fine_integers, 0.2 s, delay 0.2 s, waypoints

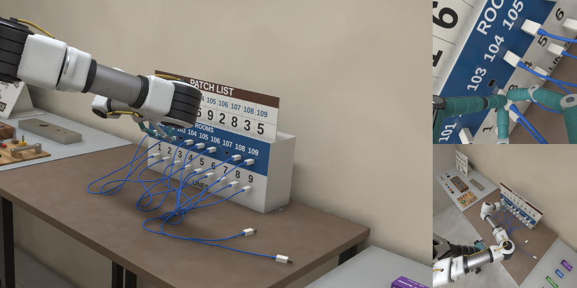R 684 10 162, 76 2 -65, -65 -1 -76, 5, tips 0 -4 195, 11 3 198, -11 3 198. Base. Camera -512 -1253 646, 72 64 -28, 68 -73 7
68355,1027,16248,-17270,16885,-7751,451,0,-355,19480,1087,314,19809,-1057,336,19810,0,0,0

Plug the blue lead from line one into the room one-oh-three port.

68696,1151,15747,-17238,16933,-7852,2125,0,30,19429,-2413,-486,18209,2343,-464,18210,-5,5,0
